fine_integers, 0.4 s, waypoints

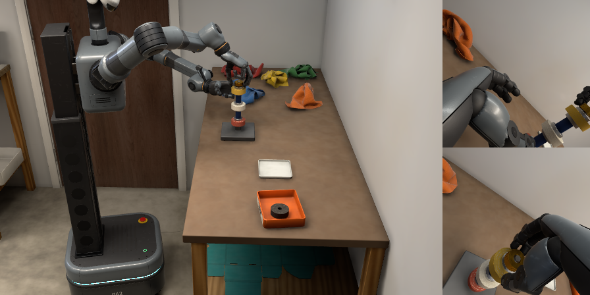R 579 -164 233, 0 0 -100, 93 -36 0, 41, tips 17 18 124, 26 76 125, 6 76 125, -13 40 64. L 574 -12 126, 7 -100 0, -100 -7 0, 68, tips 16 -4 123, 27 -89 125, 6 -89 124, -13 -41 66. Camera 188 -1934 934, 16 86 -48, 98 -18 0
57851,-16362,23257,-25859,-17799,44,4111,1676,1809,12398,2615,7573,12499,560,7568,12499,-1312,3994,6444,57397,-1198,12586,12638,-11694,12616,6783,1650,-438,12343,2741,-8884,12457,560,-8859,12445,-1314,-4062,6641

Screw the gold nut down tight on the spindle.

57830,-16526,23388,-17190,-26288,-82,4100,1658,1823,12399,2568,7570,12501,560,7577,12495,-1313,4029,6651,57402,-1212,12580,12639,-11691,12621,6727,1670,-505,12343,2772,-8899,12447,560,-8926,12438,-1334,-4061,6653
